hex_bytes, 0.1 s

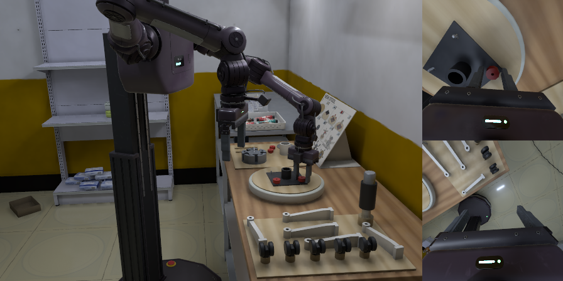R 52 356 1042, 0 100 0, -39 0 -92, 110. L 337 628 1464, 0 100 0, 72 0 -70, 40. Base. Camera 693, -1 30 95, 100 3 0

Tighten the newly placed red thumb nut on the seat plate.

8008008008008008000007FC8007FF8007FD54BA33800800800
